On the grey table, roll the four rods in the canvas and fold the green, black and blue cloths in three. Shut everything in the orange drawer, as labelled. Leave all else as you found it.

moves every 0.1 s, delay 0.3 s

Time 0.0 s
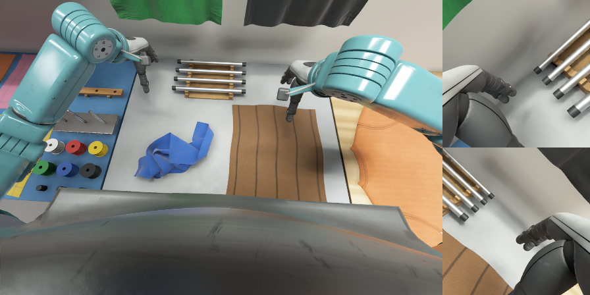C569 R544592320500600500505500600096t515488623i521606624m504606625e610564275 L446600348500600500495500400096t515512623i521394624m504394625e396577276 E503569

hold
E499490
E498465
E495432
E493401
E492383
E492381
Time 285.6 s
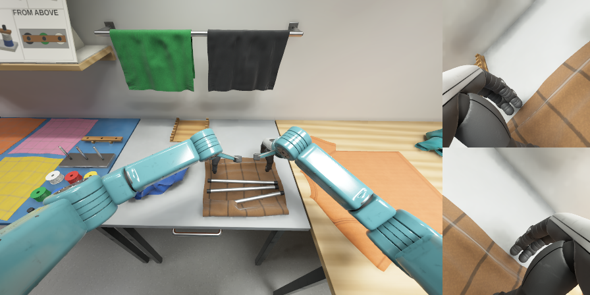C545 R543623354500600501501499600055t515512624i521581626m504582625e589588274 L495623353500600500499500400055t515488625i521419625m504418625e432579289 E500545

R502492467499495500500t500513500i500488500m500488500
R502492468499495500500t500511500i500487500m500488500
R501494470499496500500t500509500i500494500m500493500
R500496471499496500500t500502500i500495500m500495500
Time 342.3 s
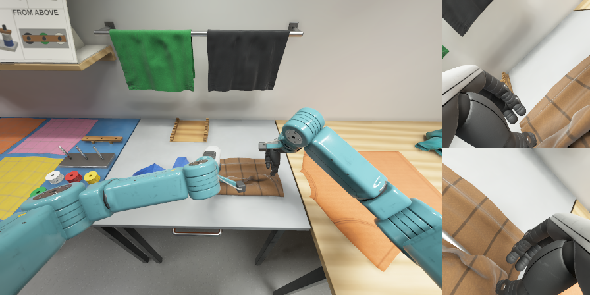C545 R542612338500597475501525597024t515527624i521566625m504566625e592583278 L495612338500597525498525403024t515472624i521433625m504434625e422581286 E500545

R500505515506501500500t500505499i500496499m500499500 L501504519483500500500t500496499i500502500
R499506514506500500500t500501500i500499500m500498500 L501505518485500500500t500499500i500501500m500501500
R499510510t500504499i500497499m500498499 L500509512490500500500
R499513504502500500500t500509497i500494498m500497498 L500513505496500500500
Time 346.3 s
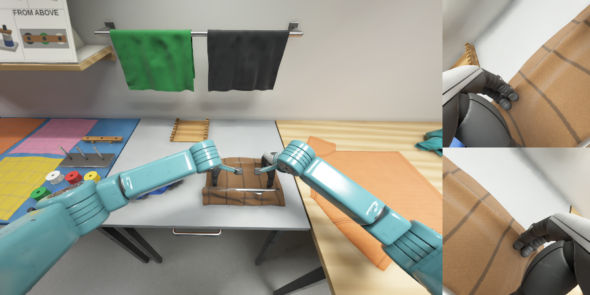C545 R542627341500600495502505600076t515502624i521592625m504593626e594590270 L495627342500600495498495400075t515496625i521405625m504407625e428581288 E500545

R500501497500500500500 L500502498500499500500i500498500
R500501497t500497500 L499502497
R500501498m501502500 L499502497
R500501498m501500500 L499502498t500497500i500503500m500502500
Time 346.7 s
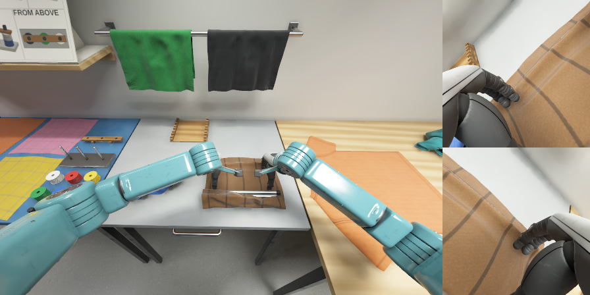C545 R542627340500600495502505600083t515499624i521595625m504599625e595590269 L495627341500600495499495400083t515501625i521405626m504402625e428581287 E500545

Rt500501500m500498501 Lt500490501i500507501m500506501
Rt500501500m500497501 L499501499t500484501i500510501m500509501
Rm500496501 Li500509501
Rm500495501 Lt500508499i500494499m500501500
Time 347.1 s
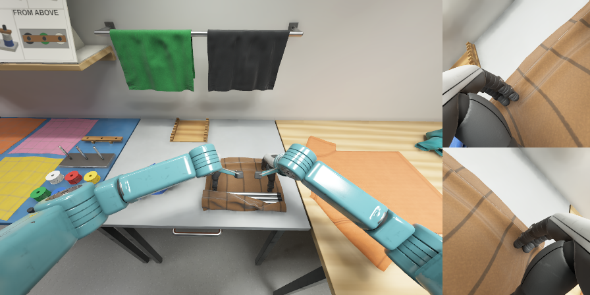C545 R542627339500600496502504600086t515497624i521596626m505601625e595590268 L495627340500600496499496400083t515501625i521405626m504400624e427582287 E500545

Rt500499500m500495500 Li500490499m500497500
Li500489498
Rm500496500 Li500496499m500497500
Li500501500
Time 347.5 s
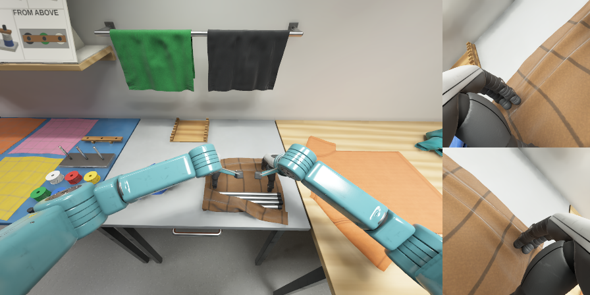C545 R542627339500600496502504600084t515498624i521596626m505598625e595590268 L495627340500600496499496400071t515494626i521409626m504407625e427582287 E500545

Lt500501500
Lm501498501
R500500500t500501500i500499500m499499500 L500501500500500500500i500501500m500500501
R500499500501500500500t500504500i500498500m500498500 L500500500501500500500t500495500i500504500m500502500
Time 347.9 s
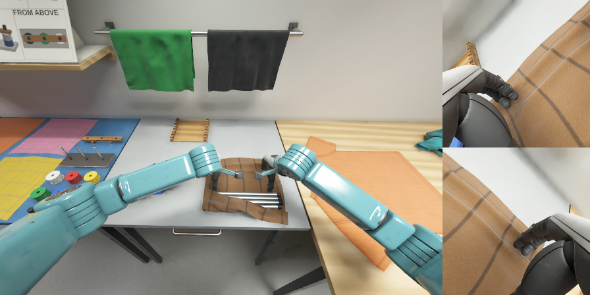C545 R542627339500600496502504600083t515497624i521596626m505595625e595590268 L495627340500600496499496400083t515501625i521403625m504404625e427582287 E500545

R500498501503500500500t500502500i500499500 L500499500502500500500t500487501i500508501m500506500
R500498500t500504500i500498500m500498500 L500499499t501476500i500515501m500509499
R500499498t500514501i500491501m500494500 L500499498t501474498i500517500m500511499
R500500497t500503500i500496500m500497500 L499500498t500505499i500498499m500501500
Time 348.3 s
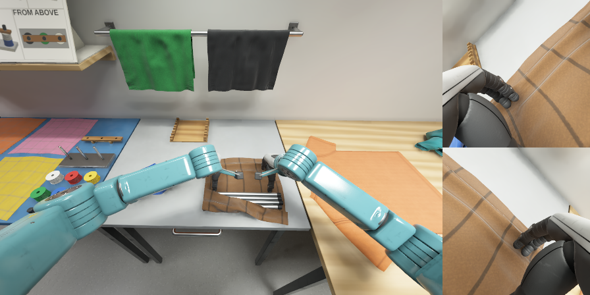C545 R542627339500600497502503600079t515500625i521595626m504594625e596590267 L495627339500600497499497400079t515499625i521406625m504405625e427582287 E500545

R500500497t500505500i500497500m500497500 L499500498i500494499m500499500
R500500497t500513499i500492500m500495500 L500500497t499516500m500498501
R500500498t500501499i500498499m500496500 L500500497t500504500i500501500m500502501
R500500498i500498499 L500500497i500502500m500503500
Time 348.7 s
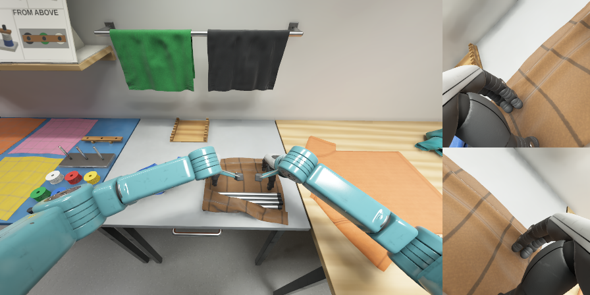C545 R542626338500600498502502600067t515507625i521589626m504590625e596591267 L495627339500600498499498400054t516483625i521417626m504413625e426582286 E500545

R500500497499500500500t500501500i500500499m500497500 L500500497t500497500i500503500
R500500497t500500501i500498500 Lt500497500
R500500497t500502500i500497500 L500501498t500488499i500507500m500503500
R500501497t500502500 L500501497t500497500i500504500m500505500
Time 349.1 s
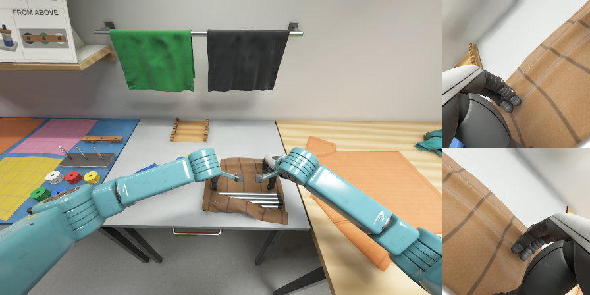C545 R542626337500600498502502600061t515510624i521585625m504586625e597591266 L495626337500600498499498400063t515492625i521415625m504414625e426582286 E500545

R500500497t500512499i500493500m500497500 L500500497t500496500i500504500m500503500
R500500498t500503500i500495500m500495500 L500500497499500500500t501487498i500510499m500507499
R500500498t500503500i500495500m500495500 L500500497t500496500i500504500m500504500
R500500497499500500500i500497500m500495500 L500500498i500502500m500505500
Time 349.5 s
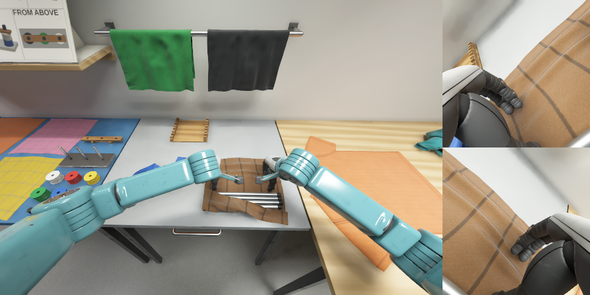C545 R542626335500600497502503600054t515513625i521582625m504583625e597591266 L495627336500600498499498400051t515485624i521420625m504418625e426583286 E500545

R500500497t500506499i500496500m500499500 L500500498t500498500i500502500m500501500
R500500498t501517497i500490499m500496499 L500500497t499500500i500502500m500501500
R500500498t500503500i500496500m500496500 L500500497499500500500t500497500i500504500m500504500
R500500497499500500500t500499501i500498500m500495500 L500500497
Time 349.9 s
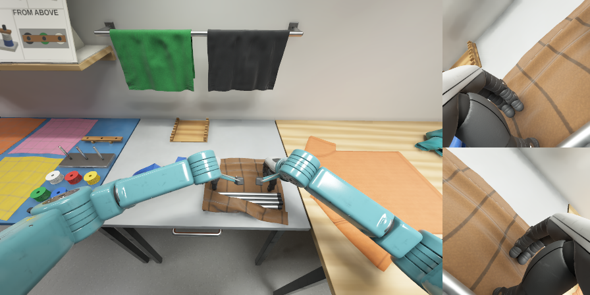C545 R542626334500600497502503600044t515518624i521576625m504577625e597591265 L495627335500600497499497400041t516480624i521425625m504423625e426583285 E500545

R500501497t499496501m500501500 L500500498t500501500i500499500m500501500
R500501498498500500500t500505500i500496500m499500500 L500501499498500501500t500492499i500505499m500501500
R500501500497500500500t500498500i500501500m500498500 L500501500497500500500t499500500i500500501m500501500
R500502501497500500500 L501501500497500500500t500495499i500504500m500502500
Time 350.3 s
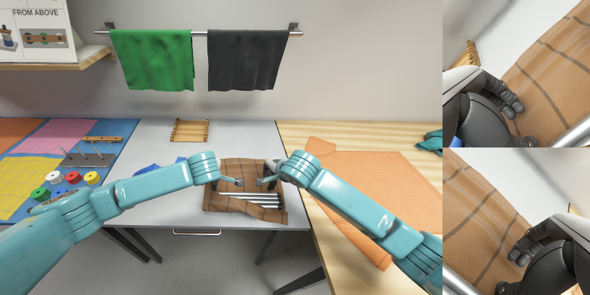C545 R542626333500600496502504600033t515524624i521571625m504573625e597591265 L495627334500600496499496400035t515478624i521429625m504427625e425583285 E500545

R500502501497500500500t500494500i500504500m500500501 L500502500497500500500t501493498i500505499m500503499
R500501501m500501500 L500502501t501495499i500503499m500502500
Rt500497500i500504500m500503500 Lt500503501i500497500m500499500
R500501502501500500500t500497500m500504500 L500501502t499511502i500491501m500496501
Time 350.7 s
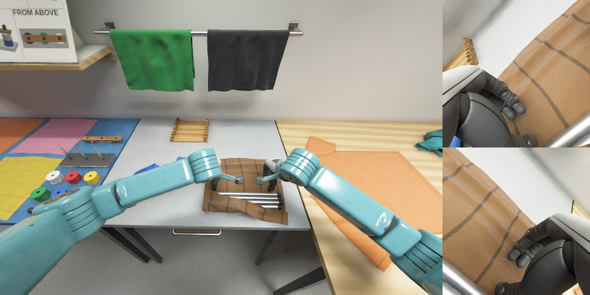C545 R542627333500600492502508600033t515523624i521571625m504572625e597591266 L495627334500600492499492400029t515474624i521431625m504428625e426583285 E500545

Rt500497500i500505501m500505500 L500501502501500500500t499509501i500493501m500497501
R500501502t500497500i500505501m500505500 L500501502t500509501i500490501m500494501
R500501502t500497500i500506500m500505500 L499502502t500503500i500494501m500496501
R500501502500500500500t500497500i500506500 L499502503t500505500i500490500m500492500e499497502
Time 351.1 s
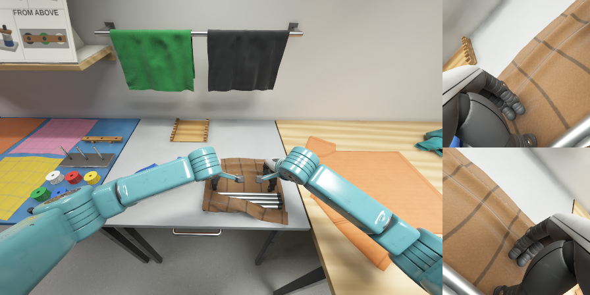C545 R542627334500600492502508600040t515519624i521574625m504574625e596591266 L495627334500600492499492400033t515477624i521430625m504428625e426583286 E500545

R500501502t500497500i500506500m500501500 Lt500502500i501493501m500495501
R500501503501500500500t500496500i500506500m500502500 L499502502500500500500t500505500i501489500m500492500
Rt500496500i500506500 L500502502t500503500i501492500
R500501502t500496500i500506500m500503500 L500503502500500501500t500505500i500491499m499493500
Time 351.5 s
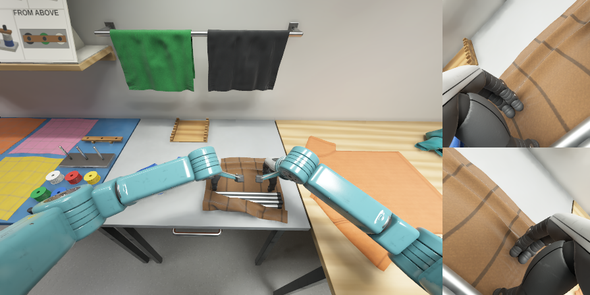C545 R542627334500600492502508600048t515516624i521579625m504579625e596591266 L495627335500600493499493400045t515482624i521423625m504422625e426582286 E500545

R500501503t500495500i500506500 L500503502
Ri500506500m500503500 L499502502500500500500t500506500i500493500m499495500
R500501502m500504500 L499502503t500506500i500494500m500495501
R500501502501500500500t500497500i501505500m500505500 L499502503500500500500t500506500m500494501
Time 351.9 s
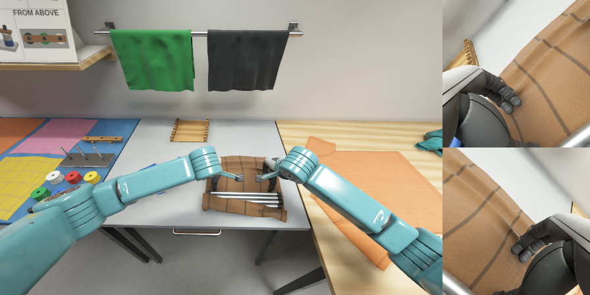C545 R542627335500600493502507600055t515513624i521584625m504582625e596591267 L495627336500600493499493400056t515486624i521415625m504416625e427582287 E500545

R500501502t500497500i501505500m500505501 Li500496500m500494501
R500501502t500496500 L500503502500500500500i500501500
R500501503t501496500i500504500m500504501 L500503502t500502500m500493500
R500501503i500501500m500505500 L499503502t500502500
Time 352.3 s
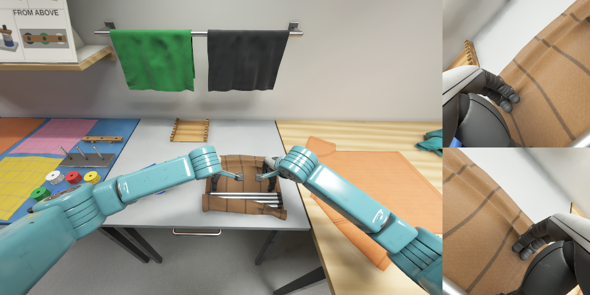C545 R542627336500600494502506600063t515509624i521588625m504586625e596591267 L495627337500600494499494400067t515492624i521409625m504413625e427582287 E500545

Rt500497500i500499500m500506500 L499502503500500500500t501504500i500500501m501492500
R500501502t500497500m500507500 L499502503
R500501503500500500500t500497500i499500500m500506500 Lt500504500i500498500m501493500
Rt500497500i500501500m500506500 L500502502i500498500
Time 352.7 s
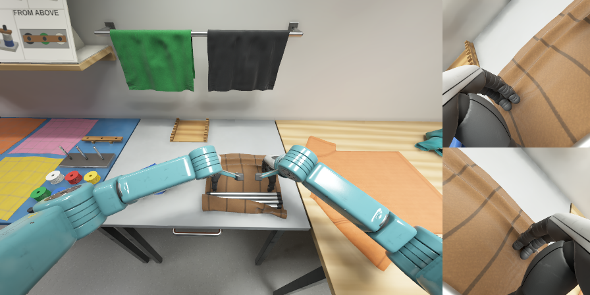C545 R542627337500600495502505600069t515506624i521592625m504589625e596591267 L495627338500600495499495400070t515494624i521410625m504409625e427582287 E500545

R501501502m500505500 L500502503
R501501502t500498500i500501500 Li500499500m500497501
Rm500503501 Lm499498501
Rm500502501 Lm499499501
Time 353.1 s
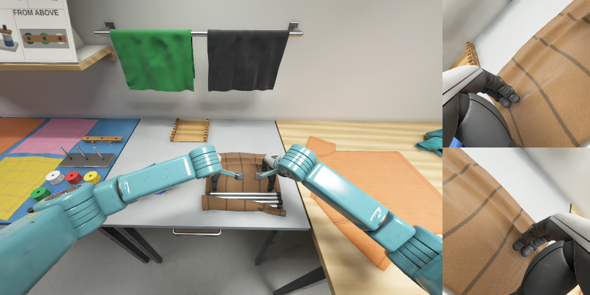C545 R542627338500600495502505600075t515503624i521592625m504594625e595591267 L495627339500600495499495400077t515498624i521408626m505405625e427582287 E500545

Rm500501501 Lm499500501
Rm500500501 Li500501500m500501501
R500498502501500500500m500499500 L499499502500500500500t500498500m500501500
R500495505t500503500i500497500m500499500 L499496504501500500500t500493501i500504501m500502500
R500492509502500500500t500506500i500491500m500493499 L499493508502500500500t500496500i500504500m500504500
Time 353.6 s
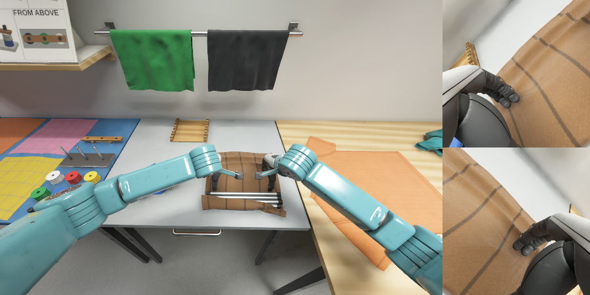C545 R542627338500600495502505600077t515502624i521592625m504595626e595591268 L495627339500600495499495400078t515499624i521407626m504405625e427582287 E500545

R500491512502500500500i500495500m500489500 L500491511502500500500t500497500i500509500m500509500
R500492516502500500500t500505500i500495500m500489500 L501491515502500500500t500499499m500511499
R500492519502500500500t500505500i500496500m500495500 L501492518502500500500t500497500i500503500m500505500
R499493520t500501500i500499500m500500499 L500494519t500497500i500502500m500504500
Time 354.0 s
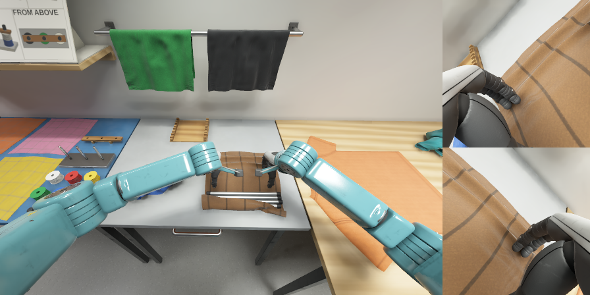C545 R542624341500600497502503600068t515505624i521587625m504590625e595590268 L495625341500600497499497400069t515494625i521412626m504408626e427581287 E500545

R499495520502500500500t500505500i500496500m500499500 L500495519502500500500t500496500
R500498519t500502500i500499500 L500498518i500502500
R499500519t500504500i500497500 L500500517t500491499i500507499m500503499
R499501518t499500500i501500500 L500501517t500499500i500500499m500501500
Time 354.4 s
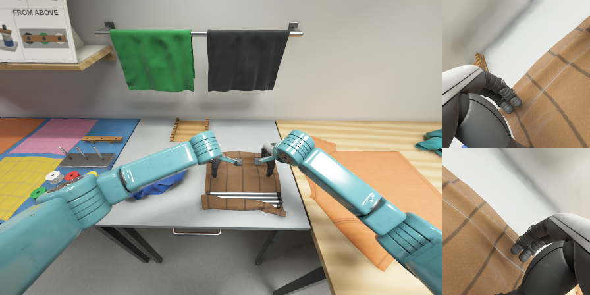C545 R542621349500600500502500600059t515509624i521583625m504583625e592588273 L495622349500600500499500400060t515491625i521417626m504416625e429578289 E500545

R498502518i500501500 L500502516i500498500e507493505
R499503517t500499500i500501500 L500503516t500503500
R499502516 L500502515t500501500
R500501510 L500501509
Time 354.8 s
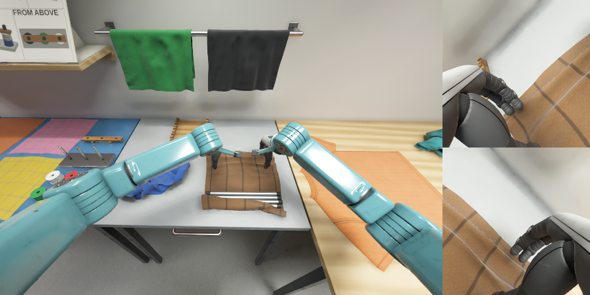C545 R542621357500600500502500600054t515512624i521581625m504582625e588586277 L495622357500600500499500400052t515486624i521421625m504419625e432576291 E500545

hold
R500500500 L500500500
hold
Rt500503500i500497500m500497500 L500501500t500497500i500503500m500503500
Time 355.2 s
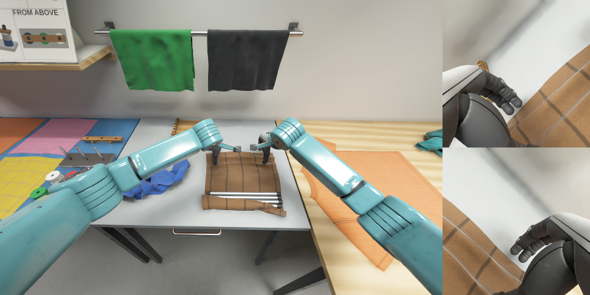C545 R541622362500600500502500600055t515512624i521582625m504582625e585585280 L495622361500600500499500400055t515488624i521418626m504418625e435574293 E500545

R500502501t500508500i500492500m500495500 L500502501t500495500i500508500m500505500
R501503502t500505500i500495500m500495500 L501503503t500495500i500507500m500505500
R501503502t500504500i500495500m500495500 L501503504t500496500i500505500m500505500
R500503502t500504500i500496500m500495500 L500503504t500496500i500504500m500505500
R500503502i500496500m500496500e502498501 L500503503t500496500m500504500
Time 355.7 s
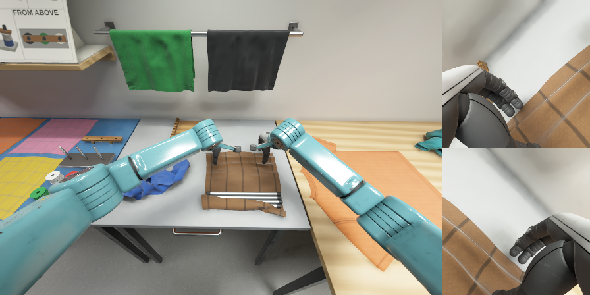C545 R541623363500600501502499600047t515516624i521577625m504578625e585585280 L495623362500600501499501400048t515485624i521423626m504422625e436574293 E500545

R500503502t499500500i500499500m500499500e502498501 L500503503t500496500
R501503501t500504499i500497499m500498499e501499499 L501503503i500503500
R500504501500499501500t500501500i500499500m500499500 L501503503501499499500t500493499i500506499m500503499
R500505501t501504500i500498500m500498500 L500504502t500499500i500500499m500501500
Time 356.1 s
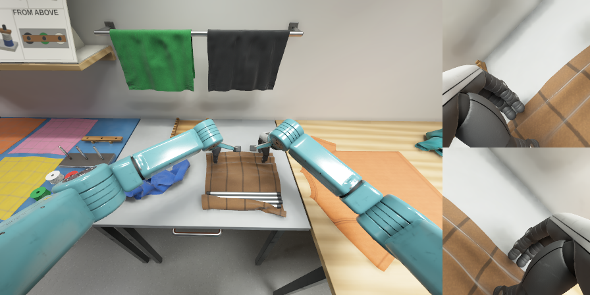C545 R542624364500600501502499600038t515520624i521573625m504573625e585584280 L495624363500600501499501400038t515481624i521428626m504427625e437574293 E500545

R500505501500500500500t501509498i500494499m500497499 L500506501500500500500i500498500
R500505501t500500501i500501500m500501500 L500506501
R501505500t500497500m500501500 L500505500m500499500
R501503500t499495501i500504501 L500503500
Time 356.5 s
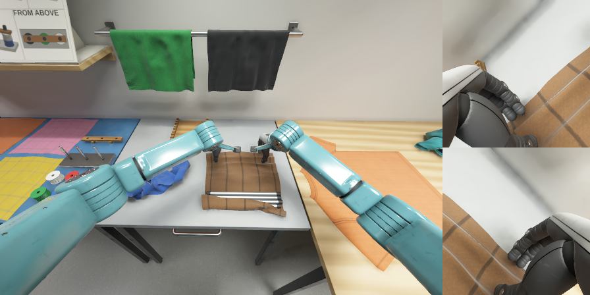C545 R542626364500600501501499600033t515523624i521571625m504571625e585585280 L495626365501600501499501400032t515476624i521431625m504429625e438574293 E500545

R500501500
hold
hold
hold
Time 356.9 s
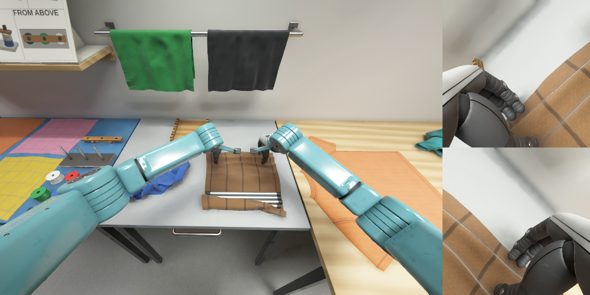C545 R542627364500600501501499600035t515522624i521572625m504572625e584585280 L495627365500600501499501400035t515478624i521428625m504428625e439575292 E500545

R500502500 L500502500t500501500
R500503500 L500503500
R500504500
R500505500t500502500i500498500m500498500 L500504500t500499500i500502500m500502500
R501505501t501507499i500496499m500499500 L500505501t501495500i500504500
R501505502t501513497i500492498m500497499 L499505502t501489498i500507499m500503499
Rt502517496i500490498m500496499 L499505502t502483497i500510498m500505499
R500505503m500496499 L499504502t501485497i500509498m500505499
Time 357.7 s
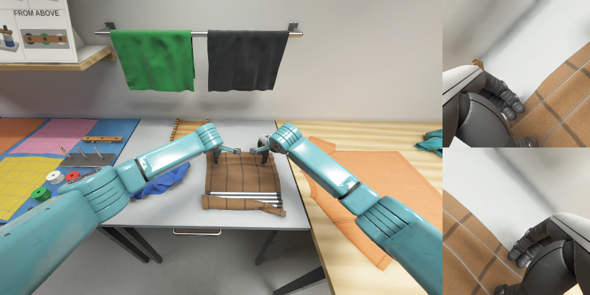C545 R542628365500600501501499600034t514522624i521571625m504571625e584585280 L496628365500600501499501400034t515478624i521429625m504429625e439575293 E500545

R500504502t501508499i500495499m500497500 L500504502i500507498m500505499
R500504501t500504499i500497499m500498500 L500503502t500494498i500505499m500504499
R500504502t500504500i500497500m500498501 L500503502t500496499m500503500
R500504502i500497500m500498501 L500503502i500503500m500503500
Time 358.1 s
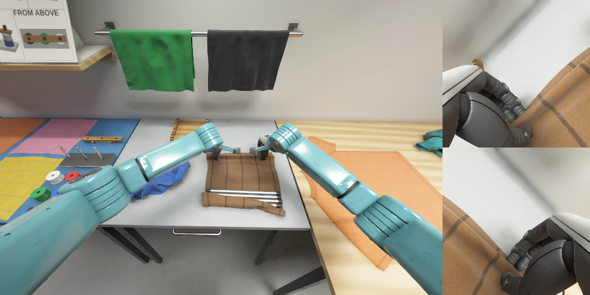C545 R542628366500600501501499600011t516538621i521561623m504566623e584585280 L495628366500600501499501400010t516462622i521439623m504435624e439575292 E500545

R500504502t500503500i500497500m500498501 L500504502t500497500
Rt500504499i500497499m500498500 L500504502t500496499i500502500m500502500
R500505501t500504499i500497500m500498500 L500504502i500502500m500502501
R500505502i500497500 L499504503t500495499i500503500
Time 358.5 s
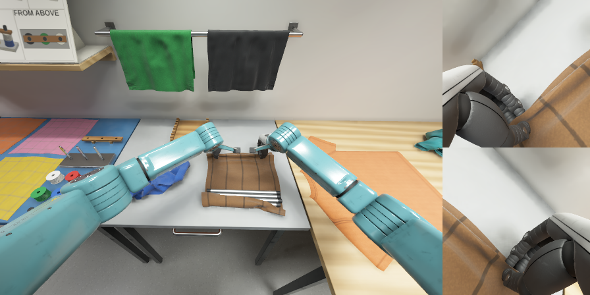C545 R542628367500600502501498600003t517542621i521558623m504562623e583585281 L495628367500600502499502400002t516459621i521444622m505439623e440575293 E500545

R500505502t500504499m500499501 L499505503m500501501
R500505502t500505498i500496499m500499500 L499505503t501494498i499504499m500501500
R501505503t500506498m500498500 Lt501493498m500502500
R501506503 L499505503
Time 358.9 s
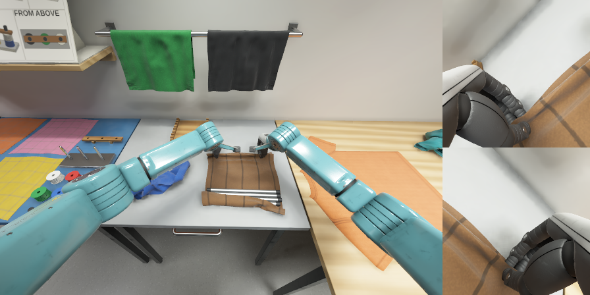C545 R542628368500600502501498600001t516542621i521556623m504559623e582585282 L496628368500600502499502400000t516459622i521445623m505442623e441574293 E500545

R501506502i499496499 L499505503i500504499
R501505502t500507498 L499505503t501492497i500505499
hold
hold
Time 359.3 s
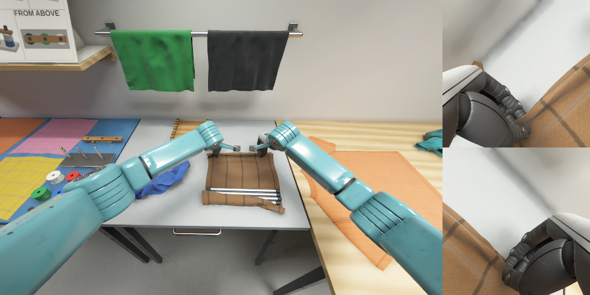C545 R542628369500600502501498600000t516542621i521555623m504557623e582584282 L496628369500600502499502400000t515459622i520445623m505444623e442574293 E500545

Ri500495499 Lm500501500
Lt501491497
Rm500499500
Rt501508497 Li500505498
Ri500495498
Rm500499500
L499504501
R501503500500500500500 L499502500t501491497
R501500500 L499500500500500500500
R501498499 L499497500501500500500m500501500
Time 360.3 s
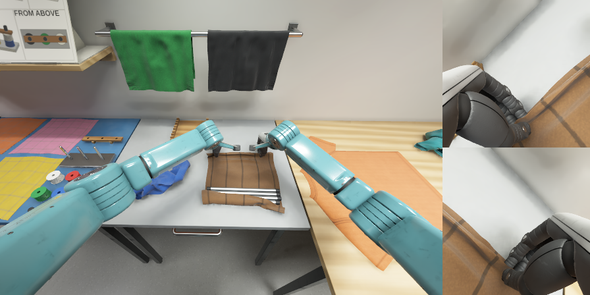C545 R542628369500600502501498600000t516542622i521555624m504556623e581584283 L496628369500600502499502400000t516459622i521445623m505445623e442574293 E500545

R501495499501501499500 L499494500501500501500t501491497i499506498
R501493499 L499493499501500501500
R500493498501500500500 L499492498
R500492497502500500500 L499492497502500500500t501491497i500507498
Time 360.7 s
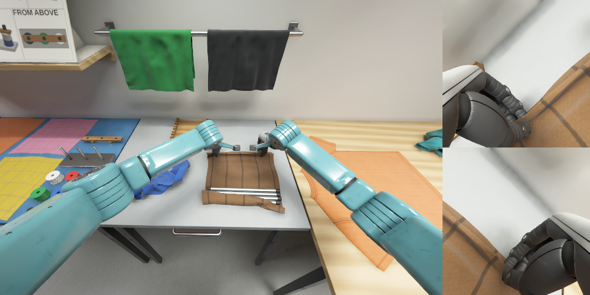C545 R542627368500600502501498600000t516542622i521555624m504556623e582584282 L495627369500600502499502400000t516459622i521445624m505445623e441574293 E500545

R501492496502500500500 L499491496
R501491495502500500500i499494498 L500492495502500500500m500501500
R500491495502500500500 L500491495502500500500t501490496i499508497m500502499
R500491494502500500500 L499491495502500500500
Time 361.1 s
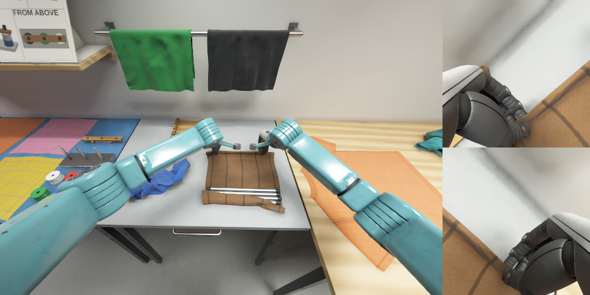C545 R542624367500600505502495600000t516542622i521555624m504556623e583584281 L495623368500600505499505400000t516458622i521445624m505445624e439573293 E500545

R500491494502500500500m500499500 L499491494502500500500
R500492493503500500500 L500492492503500500500
R500492491503500500500 L500492492503500500500
R500492490503500500500 L500492491503500500500
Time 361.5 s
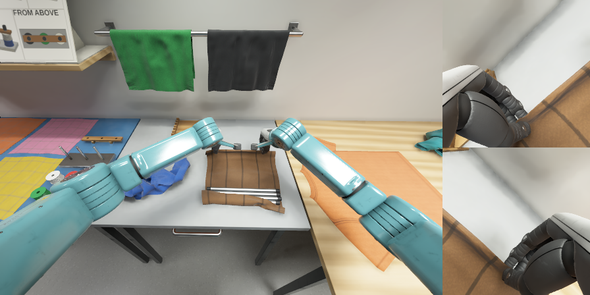C545 R542620365500600508502492600000t516542622i521555624m504556623e586584280 L495619366500600508499508400000t516458623i521445624m505446623e436574293 E500545

R500492490504500500500t501508498 L500492490504500500500
R500492491504500500500 L499492490504500500500
R500492491503500500500t501509497 L500492491503500500500
R500495494i500492498m500499500 L499496494
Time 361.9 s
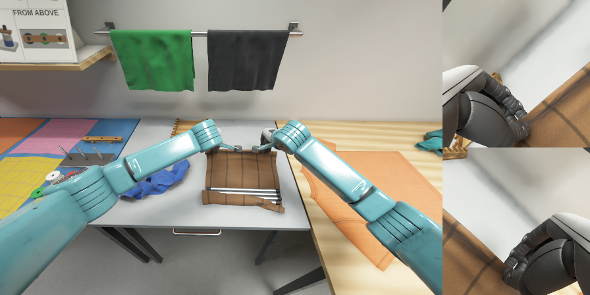C545 R542616361500599513502487599000t516542622i521555624m504555623e589586277 L495616362500599513499513401000t516458623i521445624m505446623e433575292 E500545

Rm500498500 L500499498
hold
Rt500510497i499492497
L500500499
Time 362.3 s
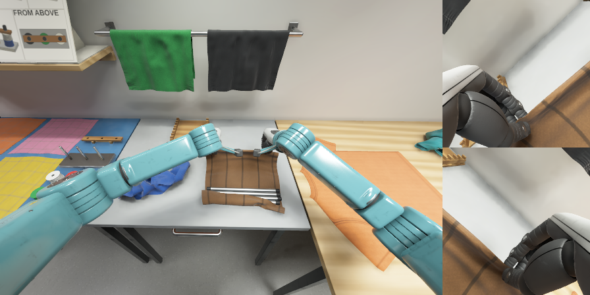C545 R542613359500599517502483599000t516543622i521556625m504555624e591587275 L495613359500599517499517401000t516458623i521445624m505446623e430576291 E500545

R500497495501500500500m500498499 L500498495501500500500
R500494489502500500500i499491497 L500495490502500500500e493499499
R501493486503500500500t501510496m500497499 L500493486502500500500
R500494486i499490496 L499493486502500500500
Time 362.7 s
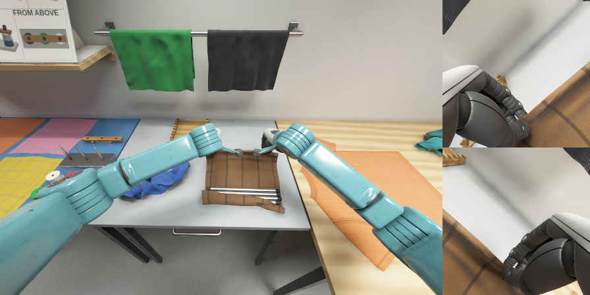C545 R542613358500599517502483599000t516543623i521556625m504555624e591587275 L495613359500599517499517401000t516458623i521445624m505446623e430576291 E500545

R500494487502500499500 L500494486502500500500
R500494487502500499500t501511496 L500494486502500500500
R500494486502500500500 L500494486502500500500
R500493486502500500500e509499495 L499494486502500500500
